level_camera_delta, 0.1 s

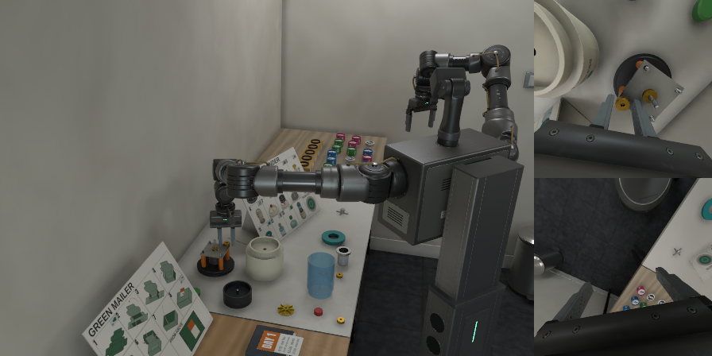R 632 711 2066, 0 100 0, -89 0 -45, 110. L -145 999 1627, 0 100 0, -100 0 -8, 32. Base. Camera 1092, 0 42 91, 100 0 0

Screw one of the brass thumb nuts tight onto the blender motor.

R500500500 L501499501500436500468 B500500500
